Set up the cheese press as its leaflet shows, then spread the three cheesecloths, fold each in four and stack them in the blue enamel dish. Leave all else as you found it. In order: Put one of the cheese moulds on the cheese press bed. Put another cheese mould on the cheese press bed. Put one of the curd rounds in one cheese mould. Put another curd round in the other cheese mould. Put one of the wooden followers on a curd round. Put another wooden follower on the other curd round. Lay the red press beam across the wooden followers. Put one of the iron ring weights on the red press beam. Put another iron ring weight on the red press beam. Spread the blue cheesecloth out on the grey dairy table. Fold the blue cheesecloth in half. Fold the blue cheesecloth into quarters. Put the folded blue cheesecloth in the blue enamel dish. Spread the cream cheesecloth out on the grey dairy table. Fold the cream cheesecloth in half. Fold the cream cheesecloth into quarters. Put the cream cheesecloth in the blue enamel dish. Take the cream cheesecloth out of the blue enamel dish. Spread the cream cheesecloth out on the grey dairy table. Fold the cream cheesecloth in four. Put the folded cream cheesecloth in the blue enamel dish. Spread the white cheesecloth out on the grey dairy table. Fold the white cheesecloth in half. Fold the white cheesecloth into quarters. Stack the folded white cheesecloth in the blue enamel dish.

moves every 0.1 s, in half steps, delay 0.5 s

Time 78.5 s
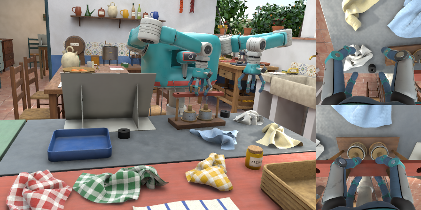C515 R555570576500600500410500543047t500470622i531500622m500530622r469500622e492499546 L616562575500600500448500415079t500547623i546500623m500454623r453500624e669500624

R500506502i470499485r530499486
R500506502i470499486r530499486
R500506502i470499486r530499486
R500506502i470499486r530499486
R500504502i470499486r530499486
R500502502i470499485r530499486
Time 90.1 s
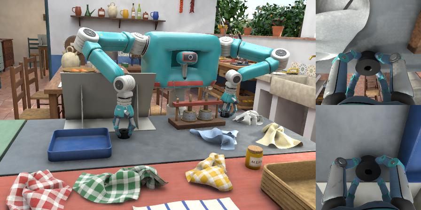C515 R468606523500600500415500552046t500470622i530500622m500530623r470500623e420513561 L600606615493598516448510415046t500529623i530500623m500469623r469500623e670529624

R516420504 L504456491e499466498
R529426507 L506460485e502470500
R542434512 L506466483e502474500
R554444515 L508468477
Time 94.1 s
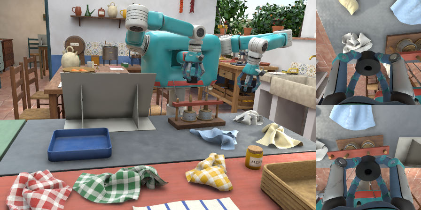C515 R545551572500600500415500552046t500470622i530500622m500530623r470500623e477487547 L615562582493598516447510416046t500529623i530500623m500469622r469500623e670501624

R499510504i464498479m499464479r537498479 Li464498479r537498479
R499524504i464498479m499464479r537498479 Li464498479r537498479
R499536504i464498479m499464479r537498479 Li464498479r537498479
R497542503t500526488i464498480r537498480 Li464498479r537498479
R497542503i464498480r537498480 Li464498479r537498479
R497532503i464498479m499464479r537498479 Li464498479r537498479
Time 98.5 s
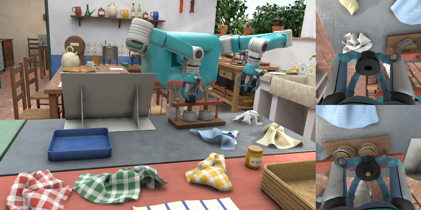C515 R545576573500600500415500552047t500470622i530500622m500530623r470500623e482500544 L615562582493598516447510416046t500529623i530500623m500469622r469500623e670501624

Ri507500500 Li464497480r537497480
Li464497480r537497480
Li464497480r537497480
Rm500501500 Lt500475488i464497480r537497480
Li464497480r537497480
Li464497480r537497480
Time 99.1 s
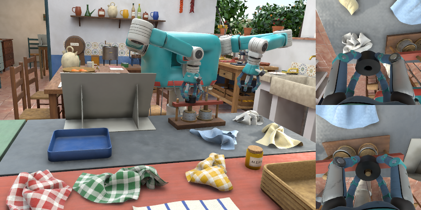C515 R545576573500600500415500552059t500463623i536500623m500536623r464500623e482500544 L615562582493598516447510416046t500529623i530500623m500469623r469500623e670501624

Li464497480r537497480
Li464497480r537497480
Li464497480r537496480
R500488502 Li464497480r537496480
R500470502 Li464497480r537496480
R500448502 Li464497479r537496480
R498430500 Li464497479r537496480
R497428489500502500500 Li464496479m500538478r537496480
R495438470500506500500 Li464496479r537496480
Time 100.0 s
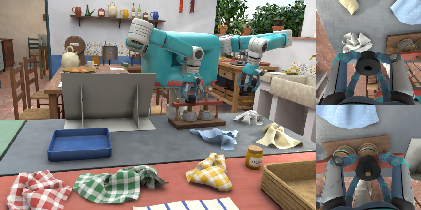C515 R545575573500600500415500552066t500460623i539500623m500540623r461500623e482500544 L615562582493598516447510416046t500529623i530500623m500469623r469500623e670501624

R493460453500514500500 L491490502i464496479r537496480
R492482440500522500500 L477484501i464496479r537496480
R490498434500526500500 L461474501i464496479r537496480
R487504427500526500500 L446466501i464496479r537496480
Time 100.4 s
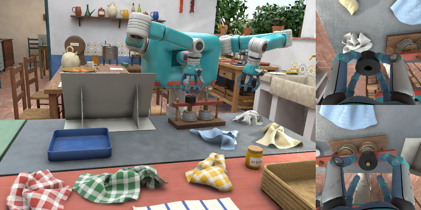C515 R544562571500600500415500553066t500460623i539500623m500540623r460500623e479493545 L615562582493598516447510416046t500529623i530500623m500469622r469500623e670501624

R486506424500526500500 L438462501i464496479r537496480e468476463
R484508424498528500500 L434462500i464496479r537496480
R479508427498528501500 L432466500i464496479r537496480
R472510431500530502500 L432472500i464496479r537496480
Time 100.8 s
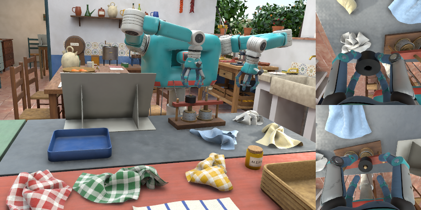C515 R543557559500600501423500564066t500460623i539500623m500540623r460500623e472492545 L610560582493598516447510416046t500529623i530500623m500469622r469500623e668500622

R462512437500530500500 L430478499i464496479r537496480
R450514442498528500500 L428482499i464496479r537496480
R442514453498526500500 L428486499i464496479r537496480
R435516461500526500500e451500508 L429488497i464496479r537496480
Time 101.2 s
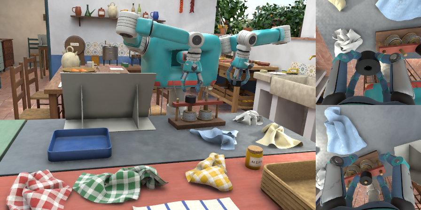C515 R539559542500600500438500578066t500460623i539500623m500540623r460500623e468494545 L597553582493598516447510416046t500529623i530500623m500469622r469500623e660496614

R435516470500526500500e450500510 L431492497i464496479r537496480
R440514475498524500500 L437492497i464496479r537496480
R449512481500520500500 L449492500i464496479r537496480
R460508486500516500500 L461492499i464496479r537496480
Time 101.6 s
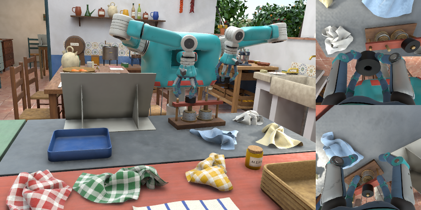C515 R529563530500600500456500590066t500460623i539500623m500540623r460500623e459497545 L582550582494598516447510416046t500529623i530500623m500469622r469500623e650494605

R475504492 L475494500i464496479r537496480
R490500498500504502500 Li464496479r537496480
Li464496479r537496480
Li464496479r537496480
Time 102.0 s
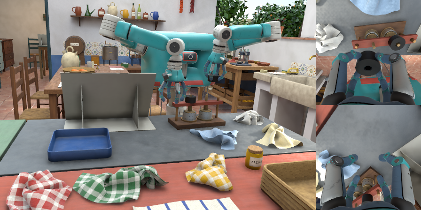C515 R516567523500600500473500596066t500460623i539500623m500540623r460500623e450497547 L568550581493598516447511416046t500529623i530500623m500469622r469500623e640493598

Li464496479r537496480
Li464496479r537496480
L500496502i464496479r537496480
L500508502i464496479r537496480
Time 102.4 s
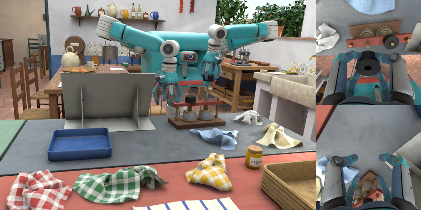C515 R513568522500600500477499597066t500460623i539500623m500540623r460500623e448498548 L565550581493598516447510416046t500529623i530500623m500469622r469500623e637493596

L498522501i464496479r537496480
L498534501i464496479r537496480
L498544501i464496479r537496480
L497550503i464496479r537496480
L498546501i464496479r537496480
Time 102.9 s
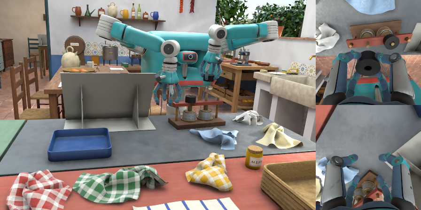C515 R513568522500600500477499597066t500460623i539500623m500540623r460500623e448498548 L565551581493598516447510416046t500529623i530500623m500469622r469500623e637494596

L500526502i464496479r537496480
Li464496479r537496480
Li464496479r537496480
Li464496479r537496480
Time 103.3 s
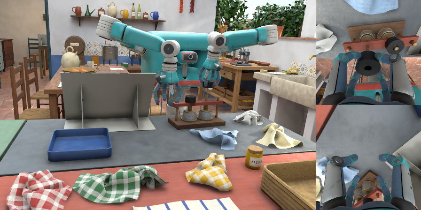C515 R513568522500600500477499597066t500460623i539500623m500540623r460500623e448498548 L565561581493598517447510416046t500529623i530500623m500469622r469500623e637499595

Li464496479r537496480
L500498502i464496479r537496480
L500502502i464496479r537496480
L500506502i464496479r537496480
L500506502i464496479r537496480
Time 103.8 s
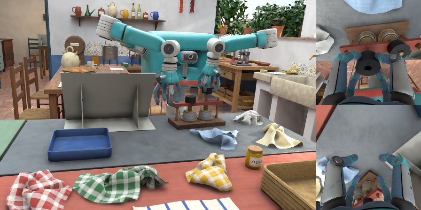C515 R513568522500600500477499597066t500460623i539500623m500540623r460500623e448498548 L565565581493598516447510416046t500529623i530500623m500469622r469500623e636502594

L500506502i464496479r537496480
L500506502i464496479r537496480
L500504502i464496479r537496480
L498500501i464496479r537496480
Li464496479r536496480
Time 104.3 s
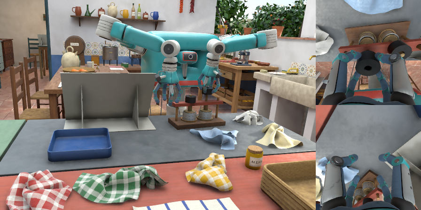C515 R513568522500600500477499597066t500460623i539500623m500540623r460500623e448498548 L565567580493598516447510416046t500529623i530500623m500469622r469500623e636503594

Li464496479r536496480
Li464496479m500539477r537496480
Li464496479r537496480
L500496502i464496479r536496480
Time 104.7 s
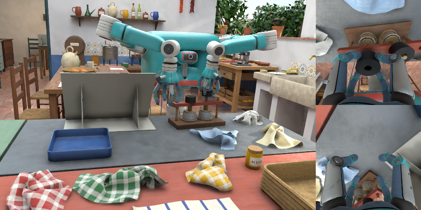C515 R513568522500600500477499597066t500460623i539500623m500540623r460500623e448498548 L565569580493598516447510416046t500529623i530500623m500469622r469500623e636504594

L500500502i464496479m500538478r536496480e498498500
L500506502i464496479r536496480e500498500
L500510502i464496479r537496480
L501514502i464496479m500539477r537496480
L500516502i464496479r536496480
L500514502i464496479r536496480
L500510502498500500500i464496479m500538478r536496480
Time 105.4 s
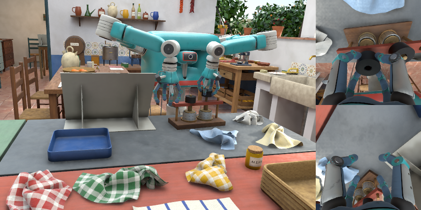C515 R513568522500600500477499597066t500460623i539500623m500540623r460500623e448498548 L565570580493598516447510416046t500529623i530500623m500469622r469500623e636504594

L499506504i464496479r536496480
Li464496479r536496480
L500496502i464496479m500539477r536496480
Li464496479r536496480
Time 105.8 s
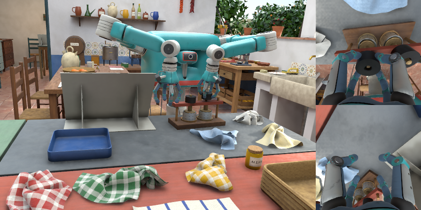C515 R513568522500600500477499597066t500460623i539500623m500540623r460500623e448498548 L565574580493598516447510416046t500529623i530500623m500469622r469500623e636506593

Li464496479r536496480
L500496502t500481492i471498486m500531485r529498487
Lt500493498i489499497m500511497r511499497
L500496502t500501500i501500500m500499500r499500500
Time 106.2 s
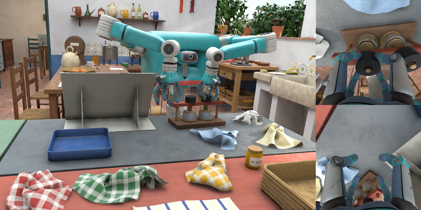C515 R513568522500600500477499597066t500460623i539500623m500540623r460500623e448498548 L565576581493599516447510415046t500529623i530500623m500469622r469500623e636507593

Lt500502500i502500500m500498500r498500500
Lt500503500i503500500m500497500r497500500
Lt500503500i503500500m500497500r497500500
Lt500507500i506500500m500494500r494500500
Lm500496500r496500500
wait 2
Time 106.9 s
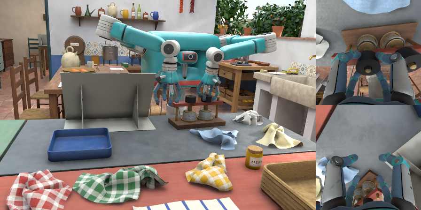C515 R513568522500600500477499597066t500460623i539500623m500540623r460500623e448498548 L565576581493599516447510415052t500531623i532500623m500466623r467500623e636507593

Lr499500500
hold
hold
L500476502
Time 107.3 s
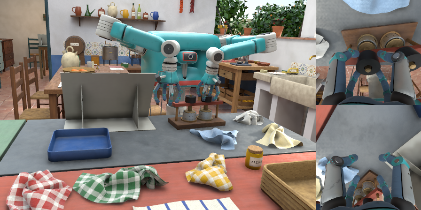C515 R513568522500600500477499597066t500460623i539500623m500540623r460500623e448498548 L565576581493599516448510415063t500538623i538500623m500461623r462500623e636507593

L500452502
L500428498
L505418495500498500500
L520430486498492500500
L532454477495486497500
L543478467493478494500
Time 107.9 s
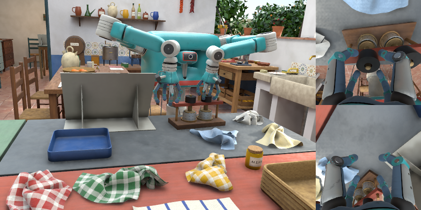C515 R513568522500600500477499597066t500460623i539500623m500540623r460500623e448498548 L565571581493599516448510415064t500539623i538500623m500461623r461500623e636504594

L548494464492472492500
L551504461490470491500
L551506459489470493500
L551510459489470493500
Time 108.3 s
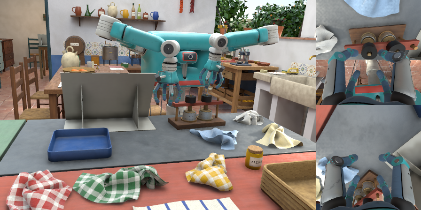C515 R513568522500600500477500597066t500460623i539500623m500540623r460500623e448498548 L569557577493599513452509413064t500539623i538500623m500461623r461500623e639496597

L549514461491470494500
L549522461493470494500
L547530458495470495500
L543542457499470498500
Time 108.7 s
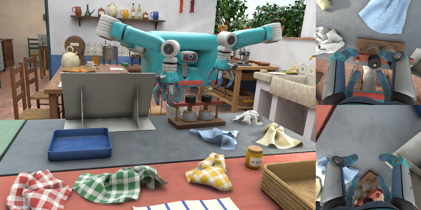C515 R513568522500600500477499597066t500460623i539500623m500540623r460500623e448498548 L580558568496600506473504404064t500539623i538500623m500461623r461500623e644495600

L539550460500470500500
L533550465498470500500
L528544470498474500500
L522534477500480500500
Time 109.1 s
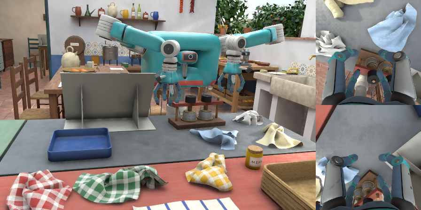C515 R513568522500600500477500597066t500460623i539500623m500540623r460500623e448498548 L590563559500600500495500400064t500539623i538500623m500461623r461500623e647497601

L514524483500486500500
L508512494498492500500
hold
L500496502
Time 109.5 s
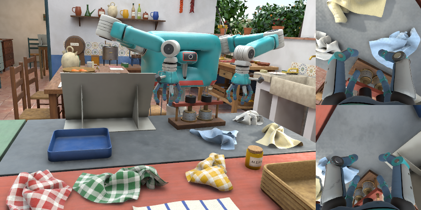C515 R513568522500600500477500597066t500460623i539500623m500540623r460500623e448498548 L598574550500600500517500401064t500539623i538500623m500461623r461500623e648504600

hold
Li501500500
Lt500505502i509500502m500495502r492500501
Lt500516503i524500502m500484503r476500501
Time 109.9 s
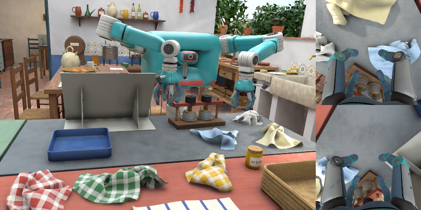C515 R513568522500600500477499597066t500460623i539500623m500540623r460500623e448498548 L600577548500600500524500403064t500539623i538500623m500461623r461500623e647506600

Lt500526502i541500495m500473502r455500493
Lt500525499i542500489m500472498r456500488
Lt500520497i530500488m500480497r470500489
Li517500491r485500491
Li510500493r491500494
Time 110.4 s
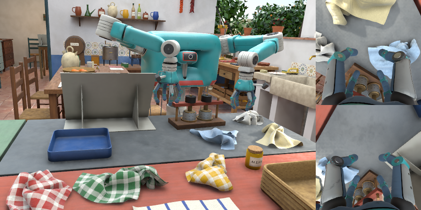C515 R513568522500600500477499597066t500460623i539500623m500540623r460500623e448498548 L600577548500600500524500403075t500544625i547500625m500456625r454500625e647506600

Lt500501499i508500494r495500495
Lr497500497
Rt500495502i509500502m500505501r492500501 Lr497500497
Rt500485503i526500501m500516502r476500501
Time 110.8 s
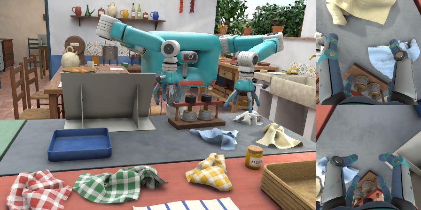C515 R513568522500600500477499597066t500460623i539500623m500540623r460500623e448498548 L600577548500600500523500403126t500572624i588500615m500429624r410500614e647506600

Rt500476502i539500496m500526501r457500493 Lr494500494
Rt500473499i542500489m500528499r454500487
Ri533500486r467500486
Ri520500488r483500490 Lr497500497
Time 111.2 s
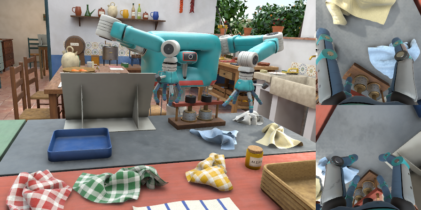C515 R513568522500600500477499597067t500459623i541500623m500540623r459500624e448498548 L600577548500600500523500403126t500573623i596500609m500428623r409500613e647506600

Rt500497499i510500492r494500495 Lr497500497
Ri504500497
Ri499500500r500500499
Ri489500508r509500506
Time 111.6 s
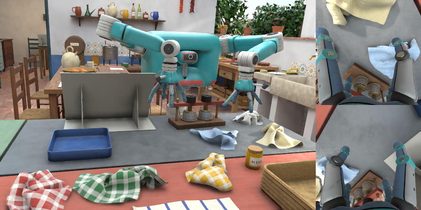C515 R513568522500600500477499597125t500431624i586500617m500569624r411500615e448498548 L600577548500600500523500403126t500573623i596500609m500428623r407500611e647506600

Ri492500506r507500505
Ri486500509r514500509
Ri485500508r515500508
Ri485500508r515500507
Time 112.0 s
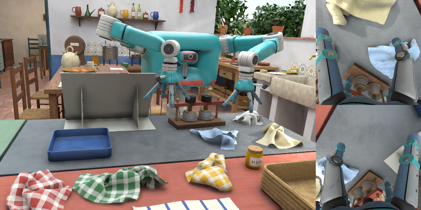C515 R513568522500600500477499597126t500428624i594500610m500572624r407500612e448498548 L600577548500600500523500403126t500573623i596500609m500428623r407500612e647506600

Ri484500506r516500506
Ri484500505r516500505
Ri483500504r516500504
Ri483500503r517500503
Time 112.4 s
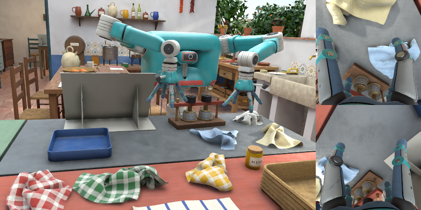C515 R513568522500600500477499597126t500427623i577500623m500572623r423500622e448498548 L600577548500600500523500403126t500573623i596500609m500428623r407500612e647506600

Ri483500502r517500502
Ri483500501r517500501
Ri483500500r517500500
Ri483500499r517500499
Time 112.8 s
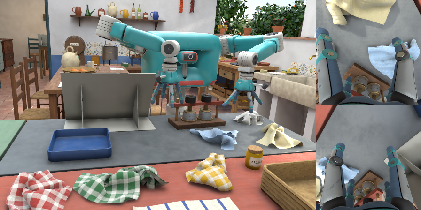C515 R513568522500600500477499597126t500428624i557500630m500572623r441500629e448498548 L600577548500600500523500403126t500573623i596500609m500428623r407500612e647506600

Ri483500498r517500498
Ri484500497r516500497
Ri484500496r516500496
Ri484500495r516500495
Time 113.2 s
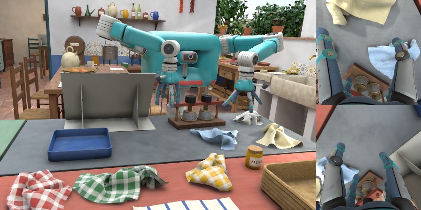C515 R513568522500600500477499597126t500428624i538500632m500572623r461500631e448498548 L600577548500600500523500403126t500573623i596500609m500428623r407500612e647506600

Ri485500494r515500494
Ri485500493r515500493
Ri486500492r514500492
Ri486500491r514500492
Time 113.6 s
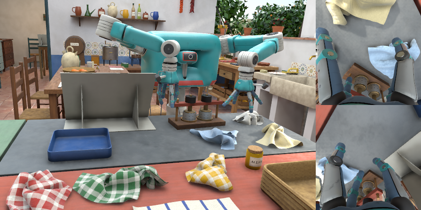C515 R513568522500600500477499597126t500427623i519500629m500572623r480500628e448498548 L600577548500600500523500403126t500573623i596500609m500428623r407500612e647506600

Ri486500491r513500491
Rr513500491
Rr513500491
Rr513500491
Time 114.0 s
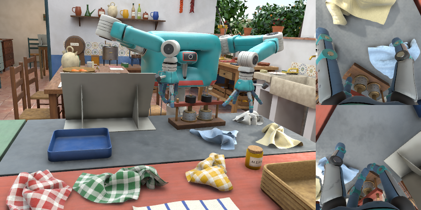C515 R513568522500600500477499597126t500427623i504500623m500572623r495500622e448498548 L600577548500600500523500403126t500573623i596500609m500428623r407500612e647506600

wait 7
Rt500499500
Ri498500498r502500498
Ri525500507r476500508
Ri554500506r447500507
Ri566500500r435500501
Rr450500495
hold
hold
Ri504500498r497500498
R501498502t500505500i497500499m500496500r503500499 Lt500495500m500504500
